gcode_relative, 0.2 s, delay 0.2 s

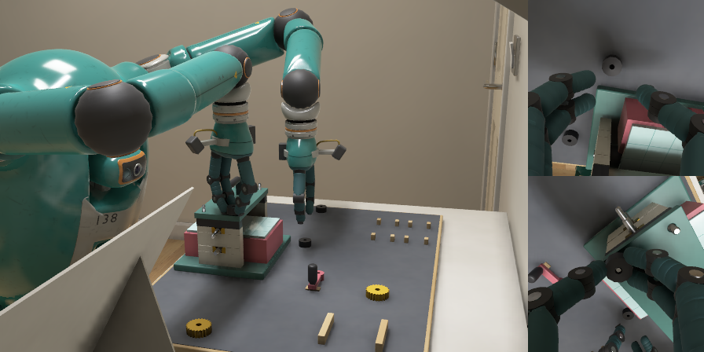R 397 -11 941, 0 0 -100, -90 44 0, 14, tips 0 -16 145, 12 15 147, -12 17 146. L 457 150 886, 1 0 -100, 27 -96 0, 35, tips 0 27 146, 12 -26 147, -12 -26 147. Base. Camera 898 -932 1285, -42 87 -27, 90 43 -2

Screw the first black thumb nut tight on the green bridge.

T1 G91 G1 X-0.7 Y-0.4 Z0.0 A0.0 B0.2 C-24.1 S0.3
T2 G91 G1 X0.0 Y0.0 Z0.0 A0.0 B0.0 C0.0 S35.2
